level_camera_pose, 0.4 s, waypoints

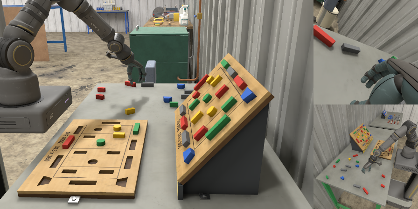R -99 363 1310, 0 100 0, 74 -1 67, 36, tips 13 15 104, 18 63 105, 3 63 105. Base. Camera 433, 0 34 94, 100 1 0
R475591578500600500574499567036t500500500i500500500m500500500 B500500500

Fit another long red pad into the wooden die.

R466594615500600500559500581036
